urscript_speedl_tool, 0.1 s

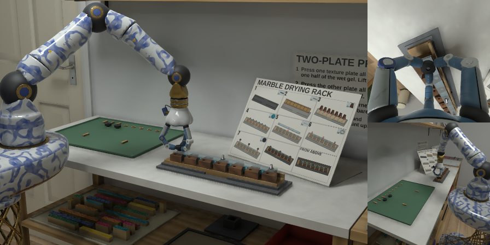R -19 538 1660, 0 100 0, 100 0 7, 26, tips 0 -21 132, 18 10 132, -17 11 133. Base. Camera 597, 0 26 97, 100 1 0

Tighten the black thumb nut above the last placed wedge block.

speedl(in_tool([0.000, 0.000, 0.000, 0.00, 0.01, 2.12]), a=5)
rq_move(236)
set_thumb([0.000, 0.000, 0.000])
set_index([0.000, 0.000, 0.000])
set_middle([0.000, 0.000, 0.000])
set_base([0.000, 0.000, 0.00])
